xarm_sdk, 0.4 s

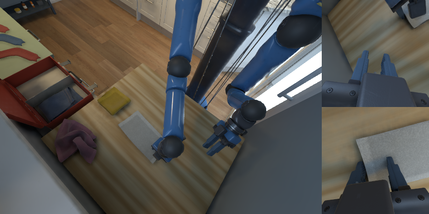R 585 109 777, -1 -14 -99, -7 -99 15, 45. L 467 261 909, 67 -6 -74, -59 -65 -48, 28. Base. Camera 731 136 1483, -42 -22 -88, -65 75 12
right.set_servo_cartesian([585.5, 109.0, 776.7, 171.7, 0.0, -4.3])
right.set_gripper_position(410)
left.set_servo_cartesian([467.2, 261.2, 909.3, -147.1, -28.5, -59.0])
left.set_gripper_position(257)
base.move(0.0, 0.0, 0.0)

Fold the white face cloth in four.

right.set_servo_cartesian([584.5, 99.4, 774.4, 168.2, 0.1, -4.3])
right.set_gripper_position(253)
left.set_servo_cartesian([467.5, 261.3, 909.2, -147.1, -28.5, -59.0])
